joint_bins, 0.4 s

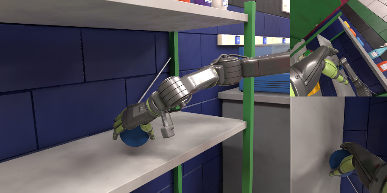R joints 84 27 -90 59 -148 90 -139, 649 -355 909, -22 -65 -73, 94 -34 2, 95, tips 16 0 126, 21 115 119, 1 106 126, -15 105 121, -28 113 96. L joints 22 16 -4 144 48 -67 94, 404 58 1138, 16 -99 6, -99 -16 3, 96, tips 15 12 123, 21 -106 124, 4 -106 125, -13 -107 122, -28 -104 102. Torso joints 365. Camera 853 382 1151, -30 -94 -15, -95 31 -5

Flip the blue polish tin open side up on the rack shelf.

134 116 99 114 137 125 123 213 128 128 128 128 128 128 128 128 128 128 128 128 128 128 128 126 128 128 128 128 130 126 255 128 128 128 128 128 128 128 128 128 128 128 128 128 128 128 130
